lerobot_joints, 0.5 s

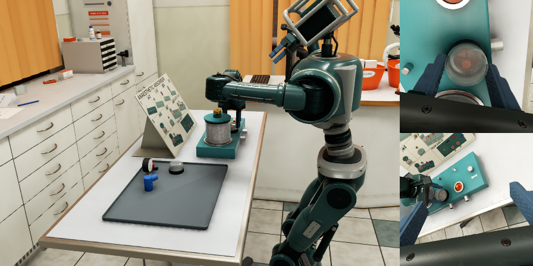R joints 19 68 50 140 -71 107 57, 286 -315 333, 67 32 -67, 4 -92 -39, 110. L joints 94 8 -96 94 -87 85 -18, 407 -40 89, 1 0 -100, -97 22 0, 54. Torso joints 425. Base. Camera -91 1487 659, 37 -86 -35, -93 -38 -4
{"right_j1.pos": 18.9, "right_j2.pos": 68.0, "right_j3.pos": 49.9, "right_j4.pos": 139.9, "right_j5.pos": -70.8, "right_j6.pos": 107.3, "right_j7.pos": 57.5, "right_grip.pos": 100, "left_j1.pos": 94.0, "left_j2.pos": 8.5, "left_j3.pos": -95.9, "left_j4.pos": 93.7, "left_j5.pos": -86.7, "left_j6.pos": 84.6, "left_j7.pos": -18.0, "left_grip.pos": 49, "t1.pos": 424.9, "forward.pos": 0.0, "left.pos": 0.0, "turn_left.pos": 0.0}

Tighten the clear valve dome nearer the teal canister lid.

{"right_j1.pos": 19.0, "right_j2.pos": 68.1, "right_j3.pos": 49.9, "right_j4.pos": 139.9, "right_j5.pos": -70.8, "right_j6.pos": 107.3, "right_j7.pos": 57.4, "right_grip.pos": 100, "left_j1.pos": 92.8, "left_j2.pos": 8.6, "left_j3.pos": -94.6, "left_j4.pos": 93.3, "left_j5.pos": -87.2, "left_j6.pos": 85.8, "left_j7.pos": -80.2, "left_grip.pos": 40, "t1.pos": 424.9, "forward.pos": 0.0, "left.pos": 0.0, "turn_left.pos": 0.0}
